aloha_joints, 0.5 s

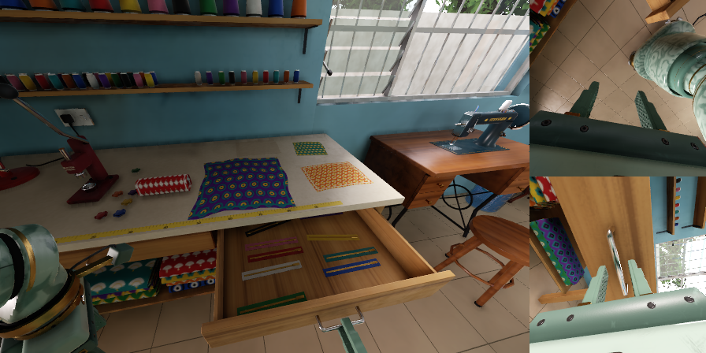R joints 34 52 -114 119 -35 -125 71, 320 -229 45, 100 1 -8, 8 0 100, 34. L joints 99 65 -85 143 129 -113 60, 344 238 200, -7 0 -100, -82 -57 6, 59. Torso joints 198. Base. Head -10 35. Camera 218 -15 588, 81 -14 -57, -17 -98 0
[1.721, 1.143, -1.483, 2.504, 2.245, -1.973, 1.046, 0.54, 0.601, 0.908, -1.985, 2.082, -0.620, -2.186, 1.235, 0.31, 0.198, 0.000, 0.000, 0.000, -0.174, 0.612]

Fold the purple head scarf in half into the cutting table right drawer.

[1.722, 1.143, -1.483, 2.504, 2.245, -1.973, 1.046, 0.54, 0.490, 0.910, -1.979, 2.072, -0.672, -2.255, 1.269, 0.31, 0.198, 0.000, 0.000, 0.000, -0.176, 0.612]
